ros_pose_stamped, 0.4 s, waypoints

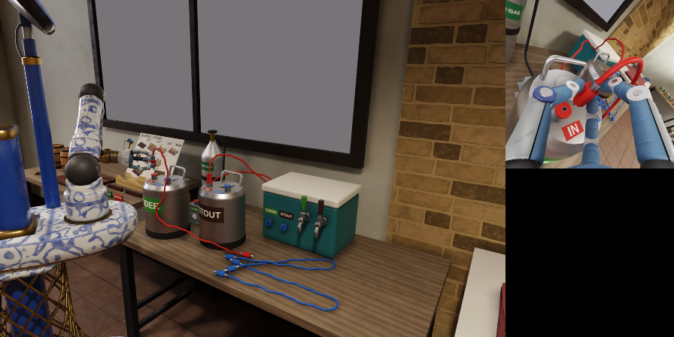R 345 326 345, 94 -32 -14, -30 -94 16, 22, tips 0 -16 149, 16 12 147, -16 14 148. Base. Camera 89 -1319 752, 41 87 -26, 91 -43 1
pose: {position: {x: 0.3451, y: 0.3258, z: 0.3451}, orientation: {x: 0.753, y: -0.064, z: 0.636, w: 0.159}}
gripper: {position: 0.0221}
thumb: {thumb_x: 0.0000, thumb_y: -0.0161, thumb_z: 0.1485}
index: {index_x: 0.0161, index_y: 0.0120, index_z: 0.1473}
middle: {middle_x: -0.0158, middle_y: 0.0139, middle_z: 0.1478}
base: {forward: 0.0000, left: 0.0000, turn_left: 0.000}

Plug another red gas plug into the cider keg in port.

pose: {position: {x: 0.3463, y: 0.3301, z: 0.3274}, orientation: {x: 0.756, y: -0.077, z: 0.634, w: 0.145}}
gripper: {position: 0.0208}
thumb: {thumb_x: 0.0000, thumb_y: 0.0203, thumb_z: 0.1242}
index: {index_x: 0.0189, index_y: -0.0095, index_z: 0.1424}
middle: {middle_x: -0.0101, middle_y: -0.0093, middle_z: 0.1402}
base: {forward: -0.0002, left: 0.0001, turn_left: 0.000}
